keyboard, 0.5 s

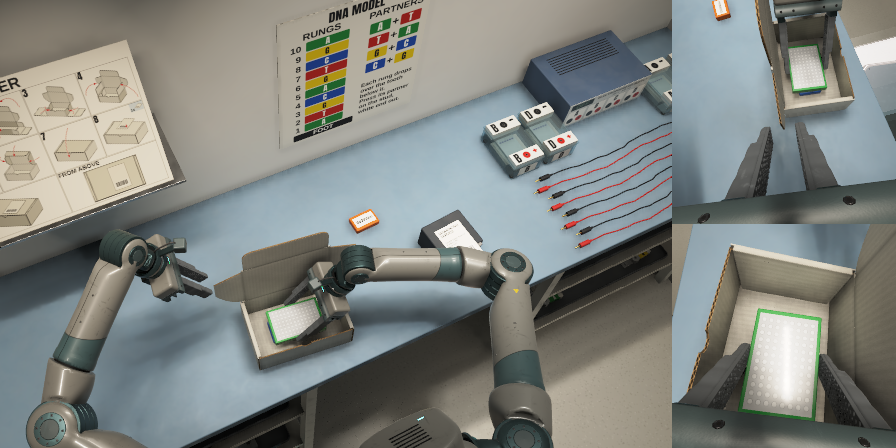R -17 1644 741, -51 85 -13, -34 -6 94, 85. L -223 1467 738, 47 87 17, 34 0 -94, 30. Base. Camera 1685, 4 85 52, 100 -5 0

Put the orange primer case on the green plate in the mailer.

R> d13 r63 s6 z15
